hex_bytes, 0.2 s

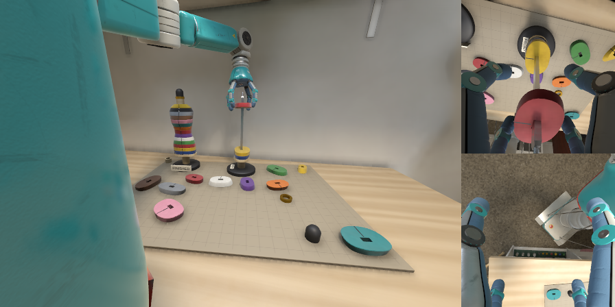R 319 -178 -143, -12 94 -33, -63 19 75, 126, tips 0 -73 123, 72 0 123, 0 72 123, -72 0 123. L 39 12 592, 4 98 -20, 62 14 77, 80, tips 0 46 123, 46 0 123, 0 -47 123, -47 0 123. Base. Head 56 18. Camera 261, 0 31 95, 100 0 0

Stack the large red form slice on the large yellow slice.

80080080080080080000080080080080080080080080080080080080082582D8CD92D6CF8167CC8008008008008008008008147ED800800800800800800800800
